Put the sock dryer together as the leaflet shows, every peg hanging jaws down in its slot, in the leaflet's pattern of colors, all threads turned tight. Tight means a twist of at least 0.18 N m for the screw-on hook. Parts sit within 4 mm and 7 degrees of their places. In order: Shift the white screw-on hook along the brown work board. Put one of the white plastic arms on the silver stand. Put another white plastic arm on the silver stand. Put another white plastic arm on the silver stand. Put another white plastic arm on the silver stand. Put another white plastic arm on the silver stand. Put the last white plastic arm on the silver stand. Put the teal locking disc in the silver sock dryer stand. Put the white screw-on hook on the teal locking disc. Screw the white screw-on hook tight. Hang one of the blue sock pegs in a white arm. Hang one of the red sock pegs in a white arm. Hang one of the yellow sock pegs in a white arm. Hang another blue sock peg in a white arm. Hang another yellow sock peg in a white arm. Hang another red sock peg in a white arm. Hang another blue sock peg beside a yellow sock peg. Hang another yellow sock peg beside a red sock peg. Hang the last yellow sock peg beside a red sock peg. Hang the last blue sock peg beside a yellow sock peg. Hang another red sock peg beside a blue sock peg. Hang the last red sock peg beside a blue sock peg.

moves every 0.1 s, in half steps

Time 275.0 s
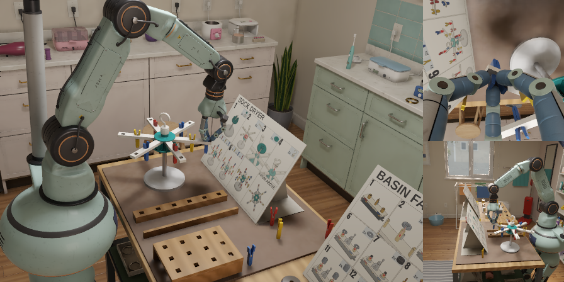C529 R510679581493600502401493510012t500486646i512506647m487506647e450570542

Ri503502500m498502500
R500496500t500498500i503502500m498502500
R500480500t500498500
R503464497
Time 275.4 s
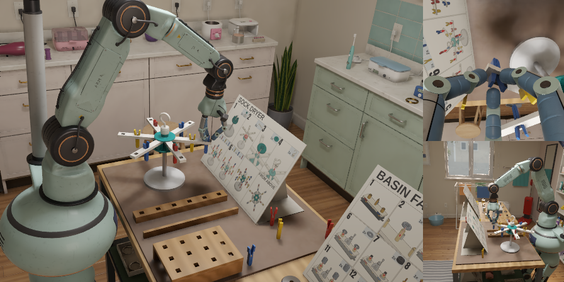C529 R510677581493600502401493510019t500483646i515508647m485509647e449570542

R520466476498508501500
R541480451498520501500
R567492426497532499500
R580500409497540497500
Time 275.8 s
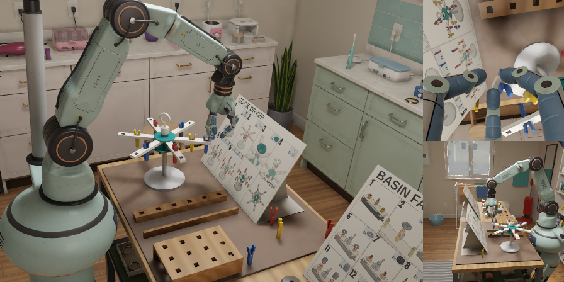C529 R518672571494600502403494523020t500482646i516509647m484509647e451570538

R586506404497548497500
R584512403497550497500
R581524402497552497500
R576536406497554497500
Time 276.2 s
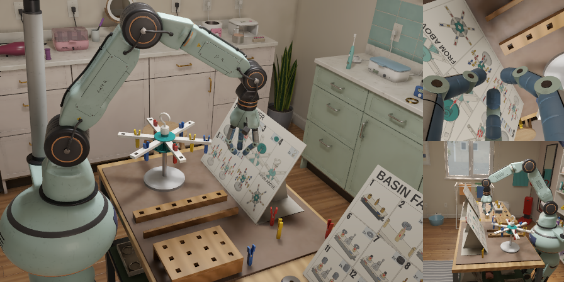C529 R536674550496600502418495557021t500482646i516509647m484509647e462575532

R574550405497556497500
R569560405496554495500
R567560406496552495500
R566556407498550496500
